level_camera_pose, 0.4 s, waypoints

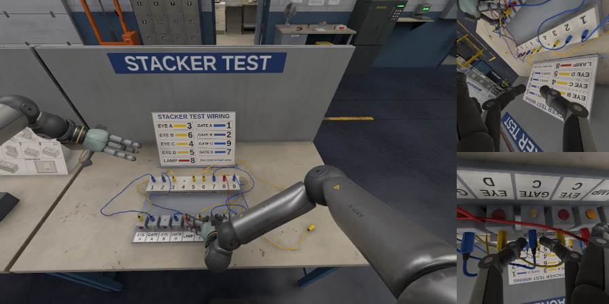R -65 714 324, -16 62 77, -98 -1 -19, 20, tips 0 -20 145, 23 98 133, 0 19 146, -23 92 137. L -363 474 477, 72 65 22, -62 49 61, 23, tips 0 21 145, 23 -102 129, 0 -19 147, -23 -99 133. Base. Head 0 45. Camera 789, 0 71 70, 100 0 0
R484679331484562577402499481020t500500500i500500500m500500500r500500500 L409619369572565522438549561023t500500500i500500500m500500500r500500500 B500500500 E500500

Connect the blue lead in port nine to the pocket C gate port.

R484678326484566573402498480024t500498500i500505495m500502501r500520482 Lr500497497
